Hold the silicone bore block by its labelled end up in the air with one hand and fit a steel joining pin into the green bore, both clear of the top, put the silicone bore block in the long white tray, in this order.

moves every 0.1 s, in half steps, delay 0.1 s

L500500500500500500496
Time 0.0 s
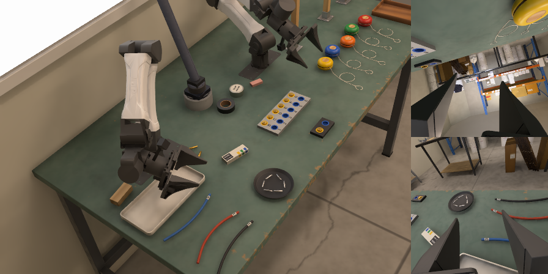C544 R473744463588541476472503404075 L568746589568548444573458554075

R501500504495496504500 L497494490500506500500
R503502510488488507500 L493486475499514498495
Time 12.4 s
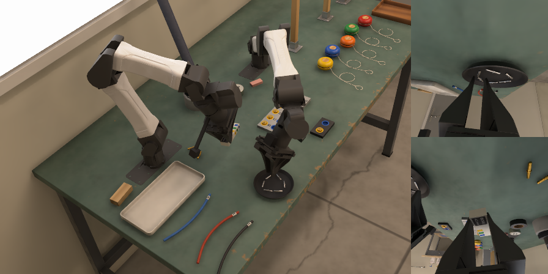C544 R491752503536587533413518546026 L518766480448575458560497420018

hold
L492528509
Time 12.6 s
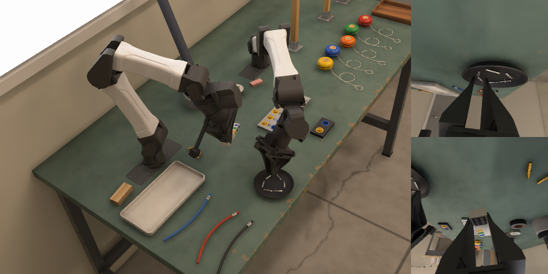C544 R491752503536587533413518546026 L518766480448575458559496420018

hold
L492524506
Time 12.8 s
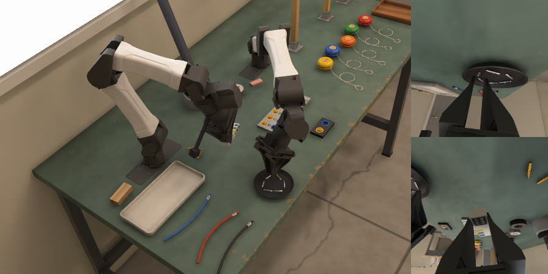C544 R491752503536587533413518546026 L518766480448575459559497419018

hold
hold
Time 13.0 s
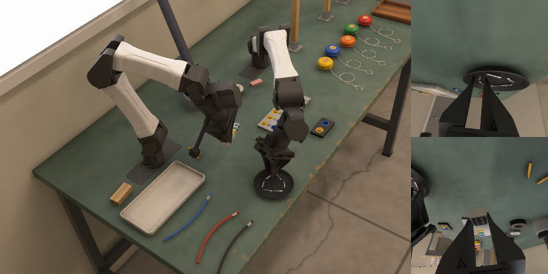C544 R491752503536587533413518546026 L518767481448575460559498419018

L491520502503504500500
L491528502
L492532503504504502500
L492534503
L491536504506504501500
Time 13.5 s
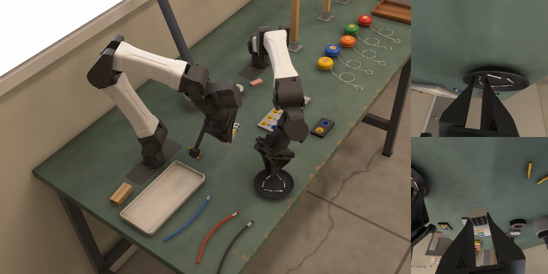C544 R491752503536587533413518546026 L518768481448575460559497419018

L491536504506504501482
hold
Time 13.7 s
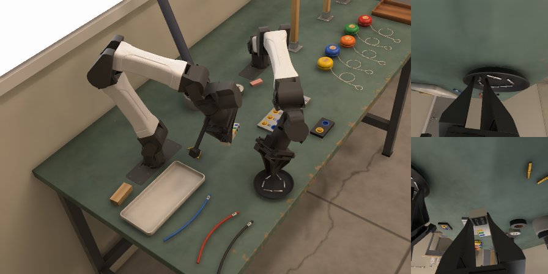C544 R491752503536587533413518546026 L518768481448575460559498419018

L492530503
hold
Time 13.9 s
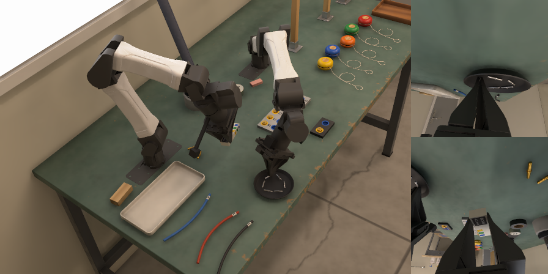C544 R491752503536587533413518546026 L518768481448575460558498419003

L492524503
R504478509502492496500 L494494502500504500500
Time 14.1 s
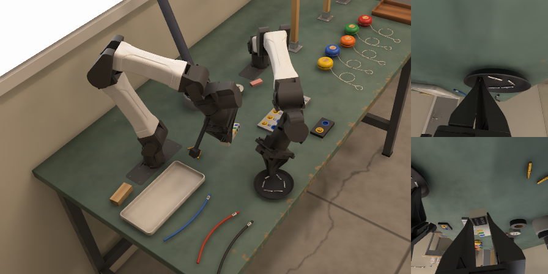C544 R491752503536587533413518546026 L518768481448575460558498419003

R502472519502486496500 L494462502496504498500
R501456532502476493500 L498444507492508493500
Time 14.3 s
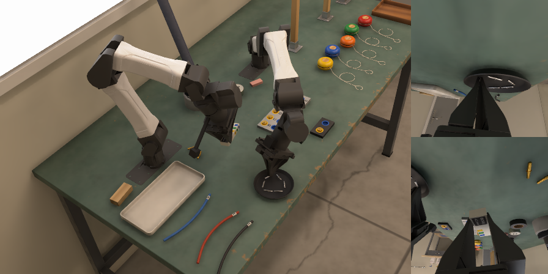C544 R491751503535587533413518546026 L518768481448575460558498419003

R503442540503468490500 L501426514486512488500
R507428552502460489500 L504402522474518482500
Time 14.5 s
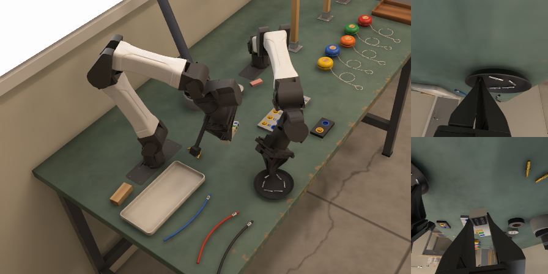C544 R492749504534587535411518542026 L518768481448576461558498418003

R513416558502454486500 L507378532463524478500
R516408561502452483500 L509368548457530473500
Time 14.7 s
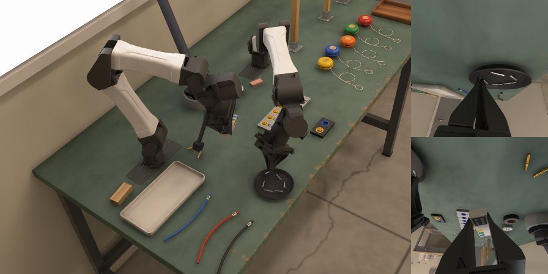C544 R492745507534586537408521534026 L519764484448577461555495417003

R517408562502452483500 L513372558453534471500
R516416558501456484500 L513382568454536469500
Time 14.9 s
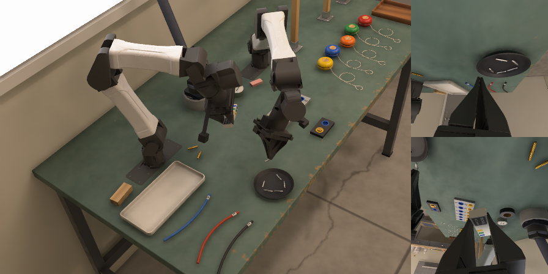C544 R494738511534585541407526524026 L519755489450576458549485414003

R514428552500460487500 L515396576460536470500
R510444540501470492500 L514406582464536469500
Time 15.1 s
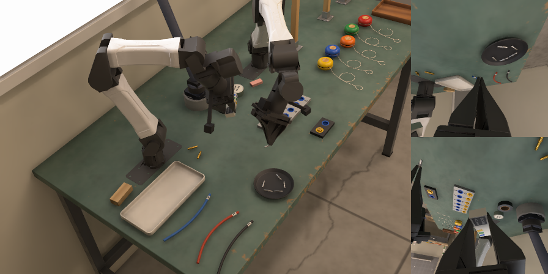C544 R496731515534583544406531515026 L520746495451575455541475412003

R507458530502478493500 L512412586467536470500
R504474519 L510414586467536470500
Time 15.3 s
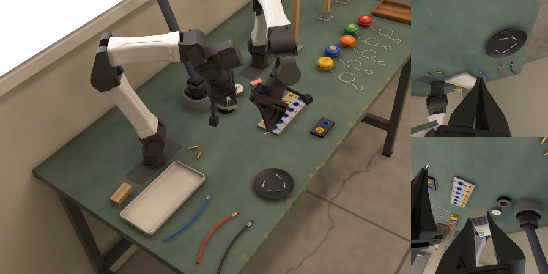C544 R498727517533582546406534508026 L520740501452574454533466412003

L506416581464536469500
R501490512 L496422571463536468500
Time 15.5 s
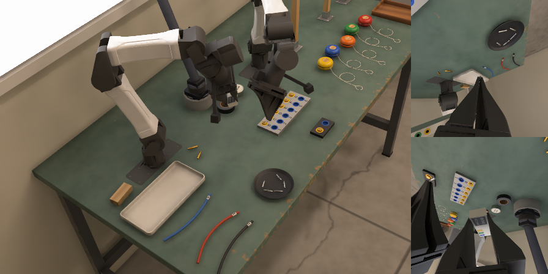C544 R498726518533582546406534506026 L520734507453573451523457413003

L487430560461536469500
L479442551461536469500
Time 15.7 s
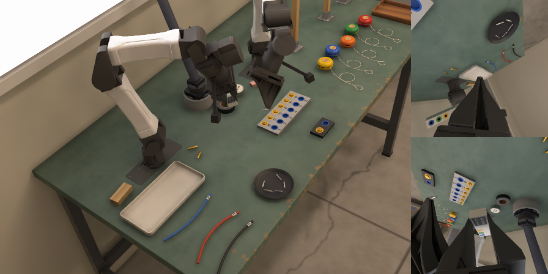C544 R498726518532582546406534506026 L520728513453572449514448415003

R503490510 L472452546461536469500
L467460543461536469500
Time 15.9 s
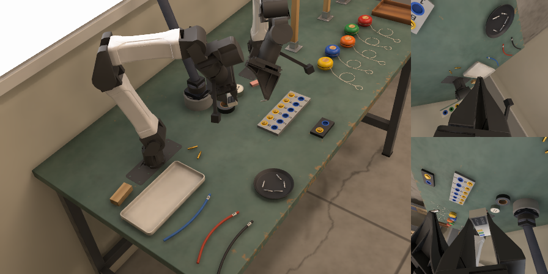C544 R498726518532582546406534506026 L519723517454571446504441419003

L466460541461536469500
L468460537463532471500
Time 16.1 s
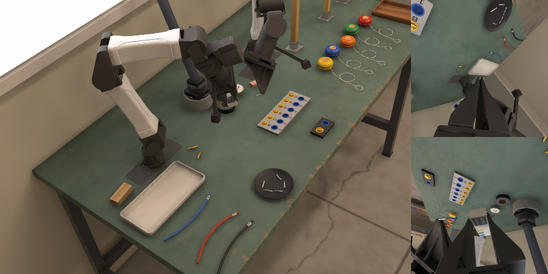C544 R498726518532582546406534505026 L516721521454570445493436424003

L468462534465530474500
L467470530470524477500
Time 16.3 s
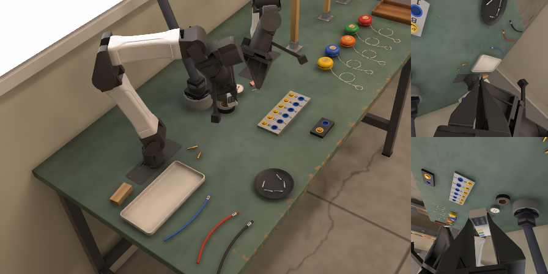C544 R498726518532582546406534505026 L513719524453568444484431430003

L468478524477518482500
L472490516484510489500
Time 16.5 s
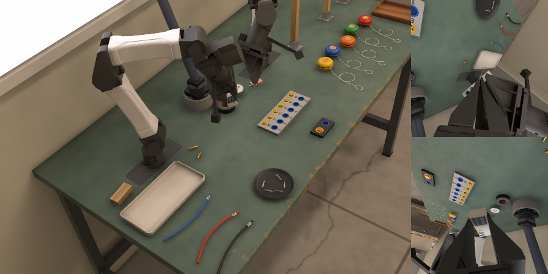C544 R498726518532582547406534505026 L511717527453567442477427435003

L478498511492504496500
L486500505
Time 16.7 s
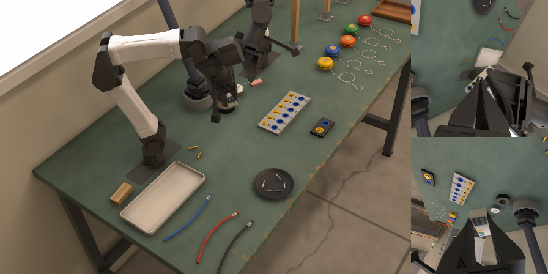C544 R498726518532582547406534505026 L508716528453566442473426438003

hold
hold
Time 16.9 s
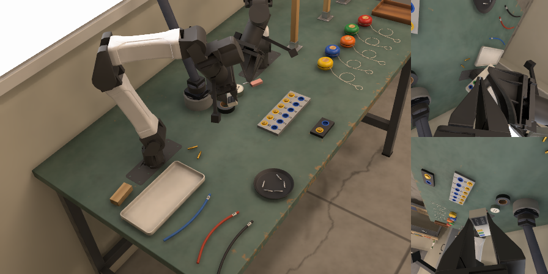C544 R498726518532582547406534505026 L507717529452566442472426439003

hold
hold
L502496496494490499500
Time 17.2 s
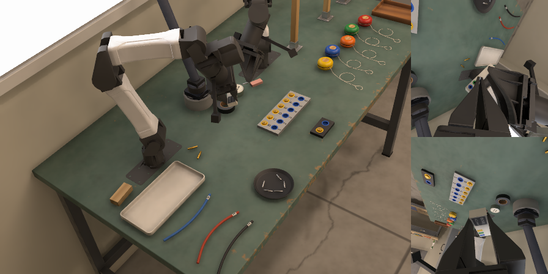C544 R498726518532582547406534505026 L507717528453566442472426439003

L503496490492484499500
L492502493492482499500
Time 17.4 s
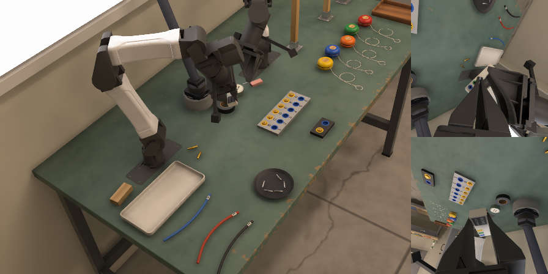C544 R498726518532582547406534505026 L507717528453566441473426439003

L483510498492484499500
L480510503494488499500
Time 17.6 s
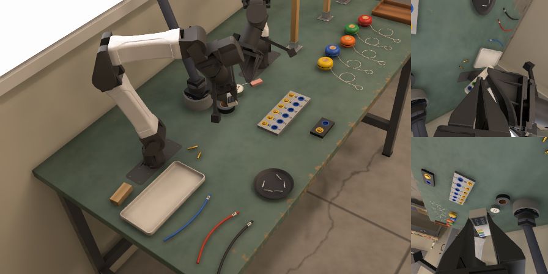C544 R498726518532582547406534505026 L506717528455566439474426439003

L482508506496494498500
L491500504
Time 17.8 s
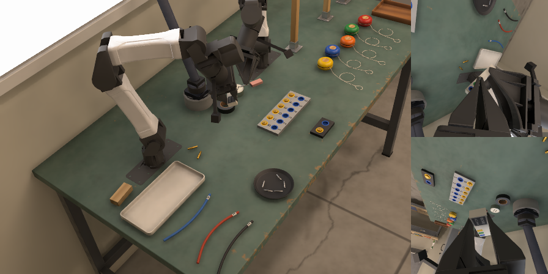C544 R498726518532582547406534505026 L504719528457566438475425438003

L497496502
L498496501496498501500
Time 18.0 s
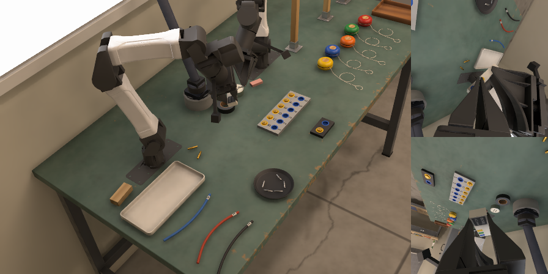C544 R498726518532582547406534505026 L503720529457566438475426438003

hold
L498496501
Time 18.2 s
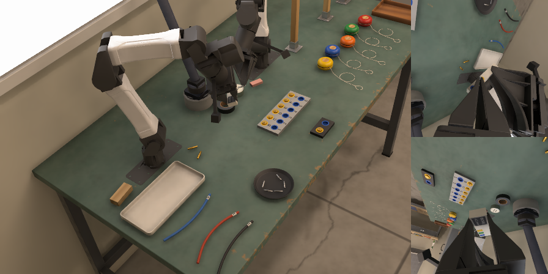C544 R498726518532582547406534505026 L503720529458566438475425438003

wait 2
R508490507502496496500 L495498504501500504500
R512490506502498493500 L491500504502500509500
R514490505
hold
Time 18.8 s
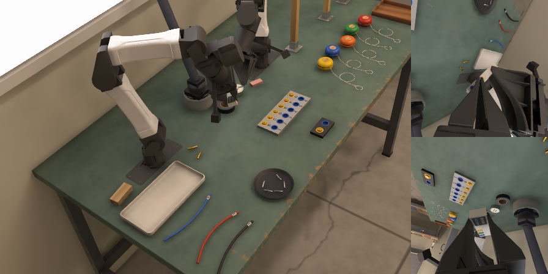C544 R498726518532582546406534505026 L503720529457566438476425438003

hold
R511490504501498494500
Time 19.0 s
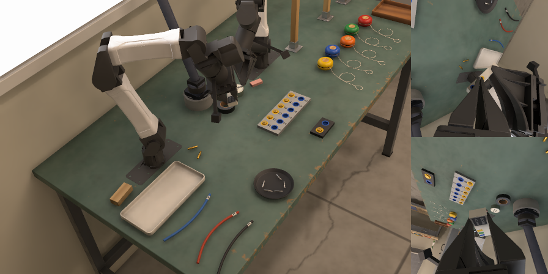C544 R498726518533582546406534506026 L503720529457565438477425438003

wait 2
R511492504501500494500 L496498501
R512492503504502495500 L497498500498500501500
R514492502
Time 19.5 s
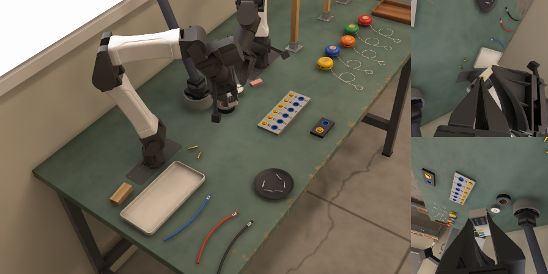C544 R498726518533582546406534506026 L502720529456565438477425437003

R514490502502502493500 L496500501500502500500
R520488503501502492500 L488504504502506499500
R528482501500500487500 L477510510505512496500
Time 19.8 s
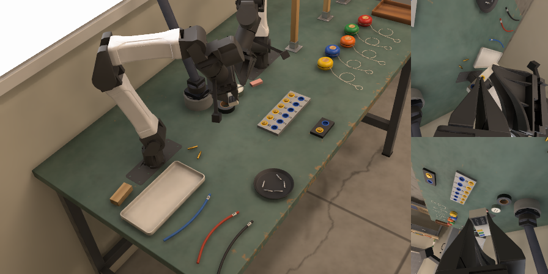C544 R498725518533582546406535506026 L502720529456565438477425437003

R546470498500500477500 L461516515508518497500
R565458496500502467500 L446522521510524500500
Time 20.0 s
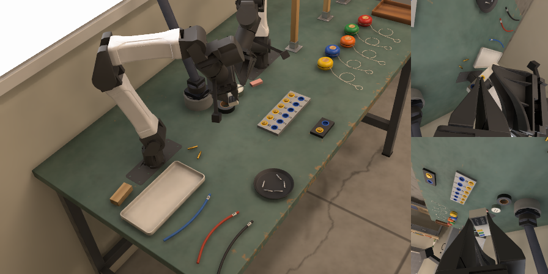C544 R499725518534582546406535506026 L502720529456565438476425438003

R575452496499502463500 L436526528515528504500
R583446497499502458500 L431530535518530507500
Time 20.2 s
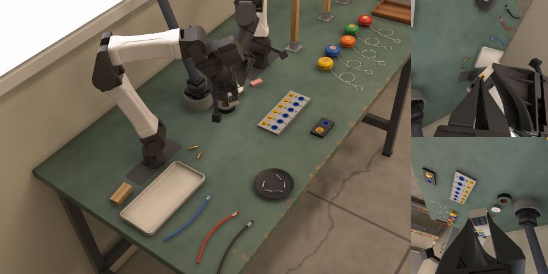C544 R499725518534582547407535506026 L501720529456566439474426439003

R596434498497498450500 L421534538521532514500
R606422498494494439500 L413538541523532520500
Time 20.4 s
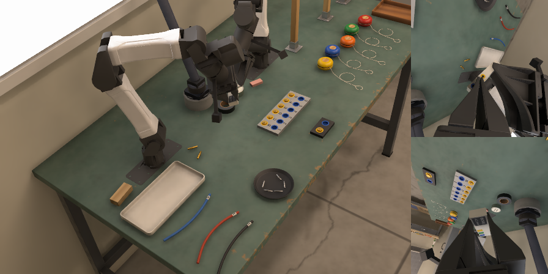C544 R499725518534582546407535506026 L500720529456566439473426439003

R614414494496498435500 L417536536522528523500
R615414493497502437500 L426532531522522523500
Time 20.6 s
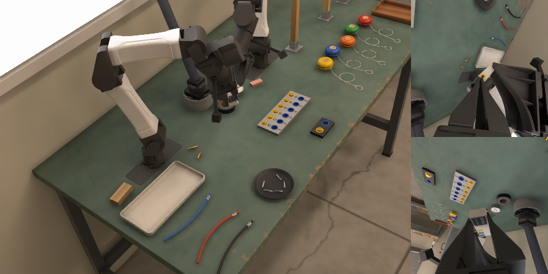C544 R499725518534582546407536506026 L500720529456566440473426439003

R602424493502508446500 L435532527519518518500
R590438492503512458500 L446532521516518511500
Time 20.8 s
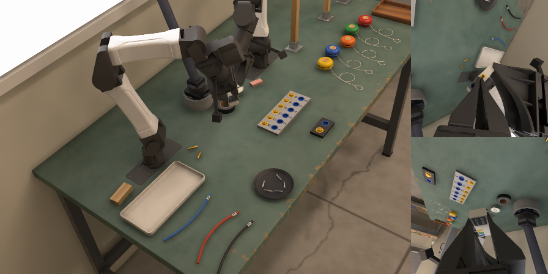C544 R499725518534582546407536505026 L500720529456566439474426438003

R575450496503508465500 L450530520512520506500
R557462499501502472500 L456528518511520504500
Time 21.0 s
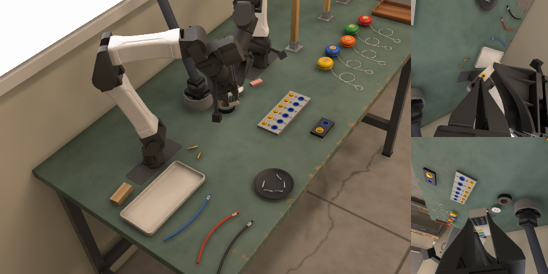C544 R499725518535582546407536507026 L500720529456566439475426437003

R541474501500498480500 L470516513507516502500
R527482502499496486500 L480506507504510502500
R524482502500498487500 L482504506503508500500
hold
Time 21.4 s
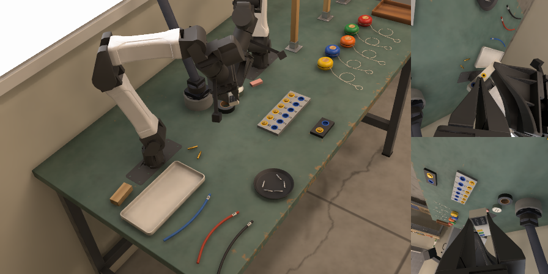C544 R499725518534582546407535507026 L500720529457567439474426438003

hold
R508494501499498496500 L493500500500502500500
R491502502501498504500 L505496496499498498500
R488504501 L509496496
R490502500501500504500 L506496495
R498498501500500500500 L499498498498500501500
R507494500500500497500 L491500502500504503500
R510494500499500496500 L490500503
hold
L491500502
hold
R509494498 L493500500501504502519
hold
